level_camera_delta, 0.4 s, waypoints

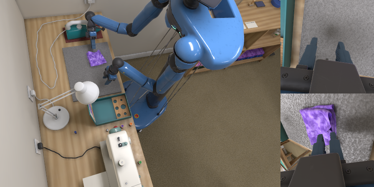R -104 1407 966, 14 77 -62, -28 63 72, 14. L 10 1375 671, -30 95 -10, -31 0 95, 42. Base. Camera 2375, 17 91 39, 98 -19 0

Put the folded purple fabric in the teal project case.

R499475518521512516500 L463517592505497490500 B500500500
